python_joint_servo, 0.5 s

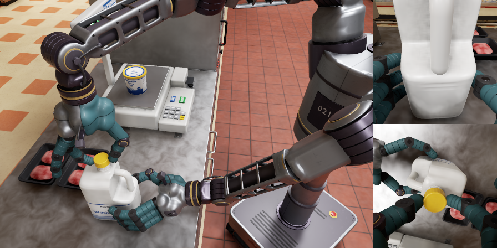R joints 18 77 47 35 113 -82 -142, 936 -295 296, 0 0 -100, 89 -46 0, 41, tips 0 -36 231, 37 125 232, 0 33 234, -37 133 229. L joints 6 101 16 65 134 42 -109, 901 -265 76, 71 -65 -26, -67 -74 0, 122, tips 0 79 232, 37 -71 235, 0 -71 235, -37 -71 235. Torso joints 417. Camera 1040 294 921, -44 -60 -67, -81 59 0
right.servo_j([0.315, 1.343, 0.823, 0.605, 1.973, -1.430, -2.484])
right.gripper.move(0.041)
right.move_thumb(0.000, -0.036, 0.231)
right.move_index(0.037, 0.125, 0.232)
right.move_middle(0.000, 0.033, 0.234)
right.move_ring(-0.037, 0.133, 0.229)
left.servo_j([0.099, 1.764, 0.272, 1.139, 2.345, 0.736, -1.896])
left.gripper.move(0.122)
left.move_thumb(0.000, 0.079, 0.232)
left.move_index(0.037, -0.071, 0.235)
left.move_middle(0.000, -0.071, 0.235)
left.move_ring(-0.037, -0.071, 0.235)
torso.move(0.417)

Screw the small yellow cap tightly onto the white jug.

right.servo_j([0.321, 1.355, 0.821, 0.608, 1.968, -1.416, -2.482])
right.gripper.move(0.026)
right.move_thumb(0.000, -0.022, 0.227)
right.move_middle(0.000, 0.012, 0.227)
left.gripper.move(0.112)
left.move_thumb(0.000, 0.077, 0.232)
left.move_index(0.037, -0.067, 0.235)
left.move_middle(0.000, -0.065, 0.234)
left.move_ring(-0.037, -0.062, 0.235)
